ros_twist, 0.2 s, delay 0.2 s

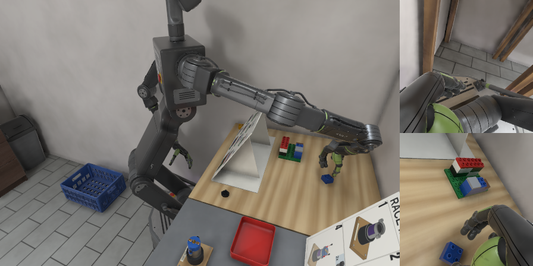R 495 -445 839, -2 -8 -100, 9 99 -8, 43, tips 15 18 124, 23 76 125, 7 76 125, -10 40 66, -21 39 59. L -9 111 556, -35 -70 -63, -94 27 21, 96, tips 15 12 123, 21 -106 124, 4 -106 125, -12 -107 122, -28 -104 102. Base. Camera -155 -1000 1464, 21 83 -53, 96 -27 -4

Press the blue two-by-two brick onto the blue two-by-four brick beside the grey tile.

right_twist: {linear: {x: 0.003, y: 0.002, z: -0.085}, angular: {x: 0.00, y: 0.00, z: 0.00}}
right_gripper: {position: 0.043}
right_thumb: {thumb_x: 0.000, thumb_y: 0.000, thumb_z: 0.000}
right_index: {index_x: 0.000, index_y: 0.000, index_z: 0.000}
right_middle: {middle_x: 0.000, middle_y: 0.000, middle_z: 0.000}
right_ring: {ring_x: 0.000, ring_y: 0.000, ring_z: 0.000}
right_little: {little_x: 0.000, little_y: 0.000, little_z: 0.000}
left_twist: {linear: {x: 0.000, y: 0.000, z: 0.000}, angular: {x: 0.00, y: 0.00, z: 0.00}}
left_gripper: {position: 0.096}
left_thumb: {thumb_x: 0.000, thumb_y: 0.000, thumb_z: 0.000}
left_index: {index_x: 0.000, index_y: 0.000, index_z: 0.000}
left_middle: {middle_x: 0.000, middle_y: 0.000, middle_z: 0.000}
left_ring: {ring_x: 0.000, ring_y: 0.000, ring_z: 0.000}
left_little: {little_x: 0.000, little_y: 0.000, little_z: 0.000}
cmd_vel: {linear: {x: 0.000, y: 0.000}, angular: {z: 0.00}}
